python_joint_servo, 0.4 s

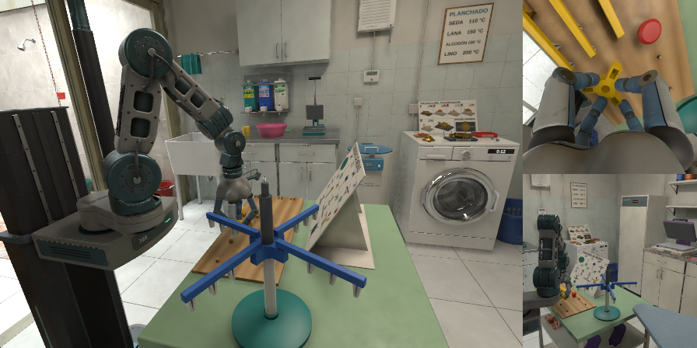R joints 18 -70 9 137 0 34 129, 381 156 78, 0 0 -100, 22 -98 0, 54, tips 0 -36 157, 24 0 153, 0 37 157, -19 0 151. Torso joints 592. Base. Camera 676 -520 471, -28 91 -30, 96 28 -5
arm.servo_j([0.317, -1.218, 0.154, 2.399, -0.004, 0.588, 2.251])
arm.gripper.move(0.054)
arm.move_thumb(0.000, -0.036, 0.157)
arm.move_index(0.024, 0.000, 0.153)
arm.move_middle(0.000, 0.037, 0.157)
arm.move_ring(-0.019, 0.000, 0.151)
torso.move(0.592)
base.move(0.000, 0.000, 0.000)

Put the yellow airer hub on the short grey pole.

arm.servo_j([0.383, -1.210, -0.105, 2.245, 0.000, 1.004, 2.112])
arm.gripper.move(0.039)
arm.move_thumb(0.000, -0.023, 0.153)
arm.move_index(0.020, 0.000, 0.151)
arm.move_middle(0.000, 0.018, 0.150)
arm.move_ring(-0.021, 0.000, 0.152)
